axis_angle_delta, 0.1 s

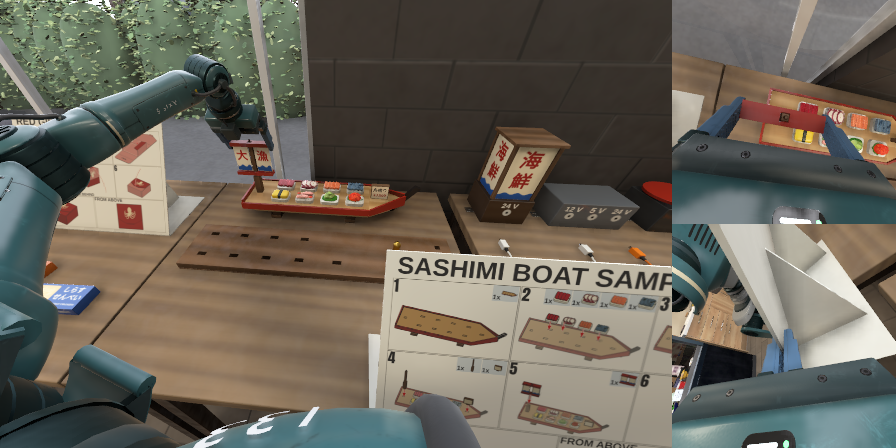R 337 -363 907, -47 77 -44, 83 21 -51, 3. L 643 468 959, 52 13 -84, 24 -97 0, 103. Base. Head 20 40. Camera 110 29 1219, 73 26 -64, 34 -94 0

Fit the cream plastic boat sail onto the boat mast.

right position: 0.0 0.0 0.1; rotation: 0.84 0.54 0.05 0.4; gripper: 0.0
left position: 0.0 0.0 -0.4; gripper: 9.2
base: 0.0 0.0 0.0
head: -0.1 0.0
